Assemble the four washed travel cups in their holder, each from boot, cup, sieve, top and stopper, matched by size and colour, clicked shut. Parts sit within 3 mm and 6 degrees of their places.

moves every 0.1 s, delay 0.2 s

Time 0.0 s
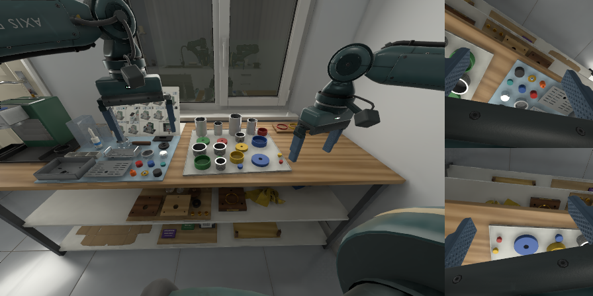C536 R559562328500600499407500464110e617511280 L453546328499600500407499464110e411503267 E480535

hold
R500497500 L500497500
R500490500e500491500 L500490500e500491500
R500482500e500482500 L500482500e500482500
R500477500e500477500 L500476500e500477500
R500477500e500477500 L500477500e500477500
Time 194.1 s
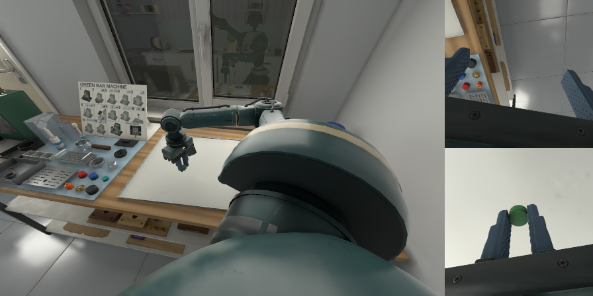C541 R463613350499600501450500414021e538554353 L398544274499600500451499413110e405501200 E440540

R556490519500504500500
R556489519500504500500
R555489519500504499500
R555489519500504499500e535473473
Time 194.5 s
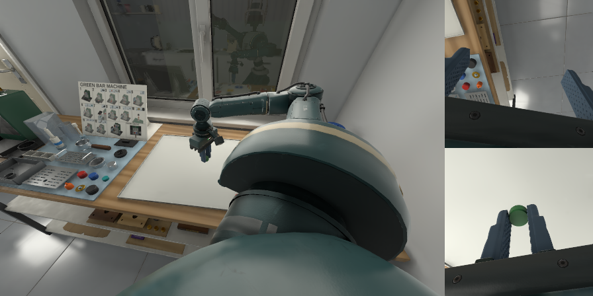C541 R488608359499600500444500417021e563537345 L398544274499600500451499413110e405501200 E440540

R555489519500504500500
R555489519500504500500
R556490519500504499500
R555490519500504499500
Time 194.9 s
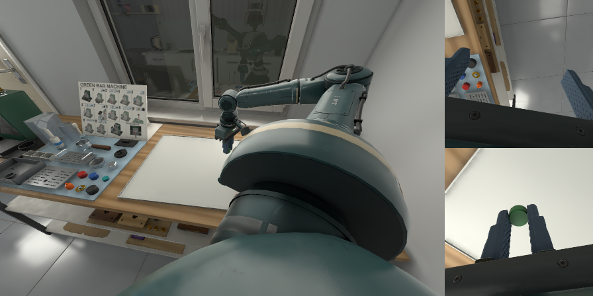C541 R511603367499600500440500420021e577526334 L398544274499600500451499413110e405501200 E440540

R555489519500504500500
R556488519500504500500
R555489519500503500500
R555490519500503499500
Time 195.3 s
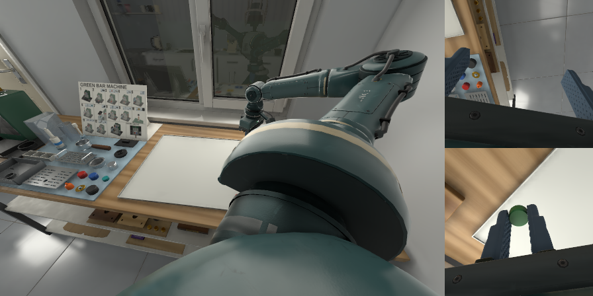C541 R531599375500600500436500423021e583521326 L398544274499600500451499413110e405501200 E440540

R555489518500504499500
R555489518500504499500
R555489519500504500500
R555490519500504500500
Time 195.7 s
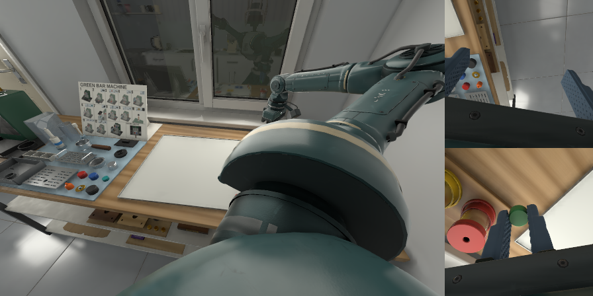C541 R553595383500600500432500427021e587518319 L398544274499600500451499413110e405501200 E440540

R555490518500504499500
R554490518500504499500
R554490518500504499500
R554493519501504500500
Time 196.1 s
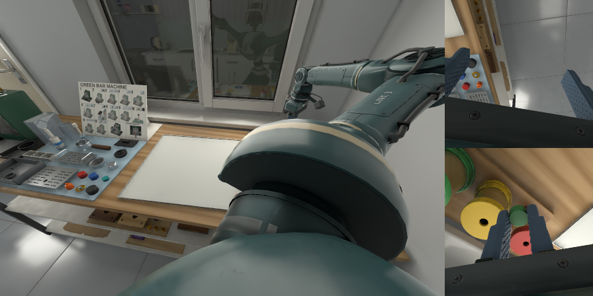C541 R579590392500600499427499431021e587521319 L398544274499600500451499413110e405501200 E440540

R551497518501503500500
R537504513500503499500
R522509508
R509507504
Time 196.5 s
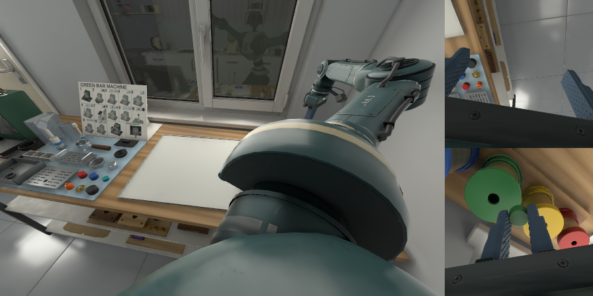C541 R601587399499600500424499435021e583527327 L398544274499600500451499413110e405501200 E440540

R503503502
hold
hold
R499504500
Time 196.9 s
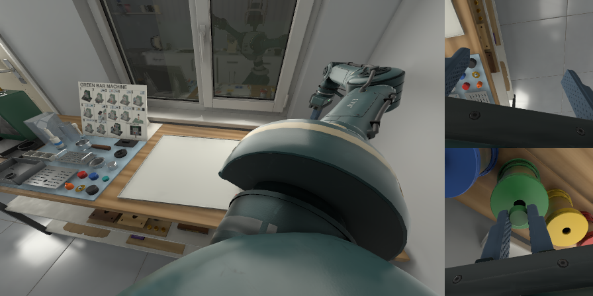C541 R604590401500600500423500436021e582529330 L398544274499600500451499413110e405501200 E440540

R499509499
R500511500
R500510500
R500510500
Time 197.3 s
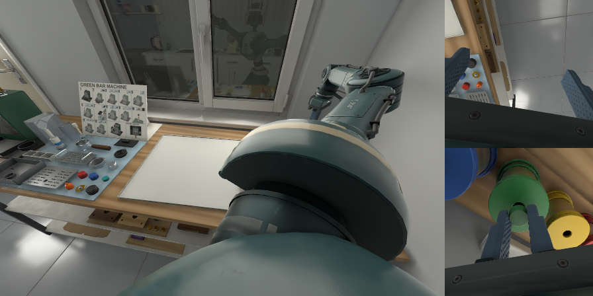C541 R604593401500600500423500436021e582530329 L398544274499600500451499413110e405501200 E440540

R500510500
R500509501
R500511501
R500512501
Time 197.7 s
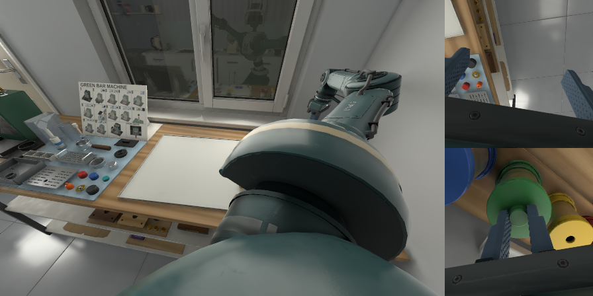C541 R605595401500600500423500436021e582531330 L398544274499600500451500413110e405501201 E440540

hold
hold
R500505501
R500500501499499500512
R500499500
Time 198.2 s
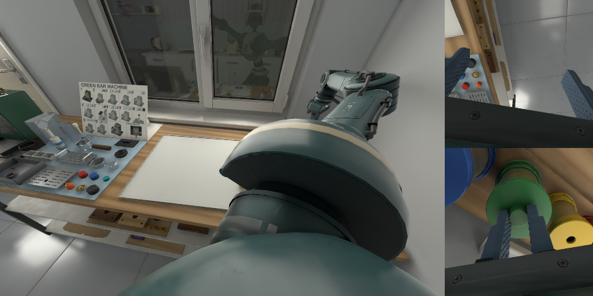C541 R605596401500600501423500436021e582532330 L398544274499600500451500413110e405501201 E440540

hold
hold
R500498500
R500492500
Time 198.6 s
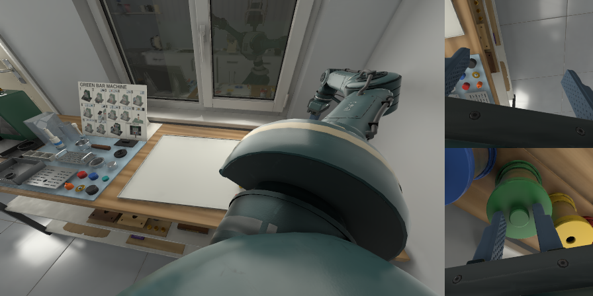C541 R604595401500600500423500436033e582531330 L398544274499600500451499413110e405501200 E440540

R498484498
R492482494
R485485488
R474496481500499500500
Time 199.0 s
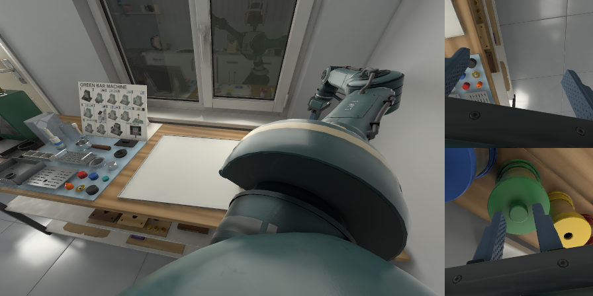C541 R604591400500600500423500436033e583528327 L398544274499600500451499413110e405501200 E440540

R465506474500498500500
R458513470500498500500
R457514468500498500500
R457514468500498501500
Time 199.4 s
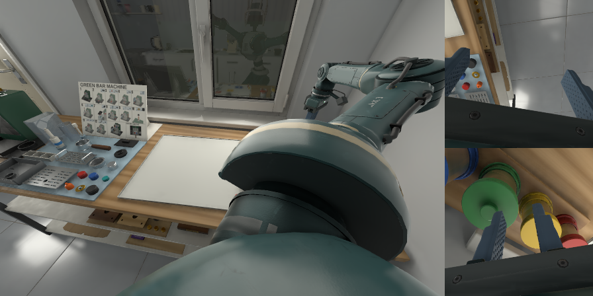C541 R592590391501600500425500434033e590522316 L398544274499600500451499413110e405501200 E440540

R457514468500498501500
R456514468
R457514468499498501500
R457514468499498501500
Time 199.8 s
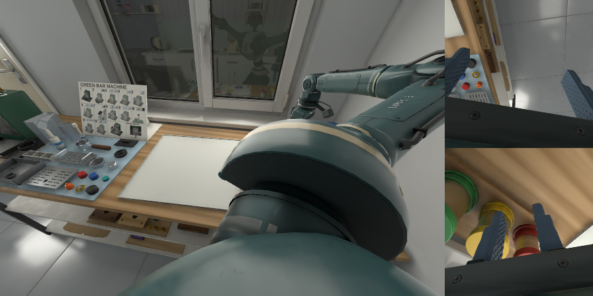C541 R577595379501600501426501433033e592518309 L398544274499600500451499413110e405501200 E440540

R457514468500498500500
R456514468500498500500
R456514468500498501500
R456514469499498501500
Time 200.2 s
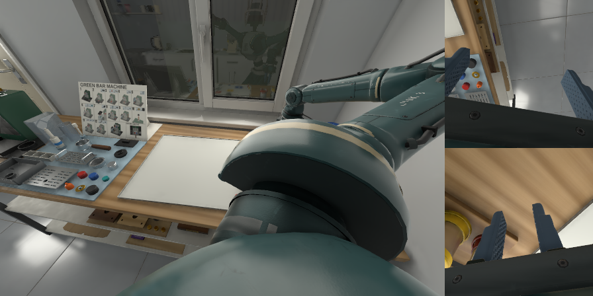C541 R559601366501600500428501431033e593515306 L398544274499600500451499413110e405501200 E440540

R457513469499498500500
R457513469500498500500
R457514468500498501500e491509522
R458517469500498501500e490515527
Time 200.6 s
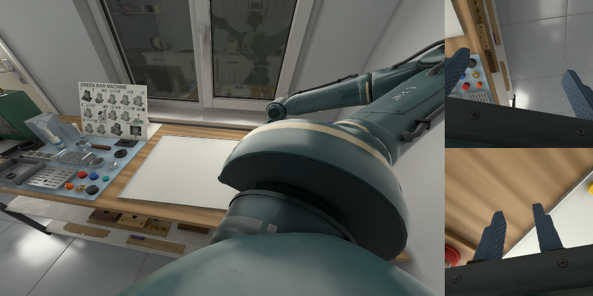C541 R541607352501600500430500429033e590514310 L398544274499600500451499413110e405501200 E440540

R462520472
R474520480500499500500
R486517489
R494510496
